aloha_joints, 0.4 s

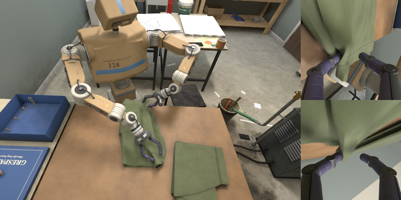R joints 82 8 -96 56 -21 -26 31, 696 -55 859, 80 28 -53, -15 95 29, 36, tips 0 -27 146, 0 26 147. L joints 93 30 -108 93 -40 37 -134, 345 60 841, -35 -66 -67, -32 -59 74, 30, tips 0 24 146, 0 -23 147. Torso joints 414. Base. Camera 925 -239 1630, -57 33 -75, 45 89 4
[1.631, 0.524, -1.887, 1.628, -0.697, 0.645, -2.345, 0.24, 0.000, 0.024, 0.146, 0.000, -0.023, 0.147, 1.433, 0.144, -1.682, 0.973, -0.363, -0.455, 0.548, 0.28, 0.000, -0.027, 0.146, 0.000, 0.026, 0.147, 0.414, 0.000, 0.000, 0.000]

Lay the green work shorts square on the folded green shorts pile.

[1.675, 0.556, -1.893, 1.614, -0.726, 0.705, -2.366, 0.15, 0.000, 0.019, 0.145, 0.000, -0.015, 0.144, 1.485, 0.180, -1.638, 1.082, -0.490, -0.517, 0.591, 0.14, 0.000, -0.017, 0.144, 0.000, 0.013, 0.143, 0.414, 0.000, 0.000, 0.000]
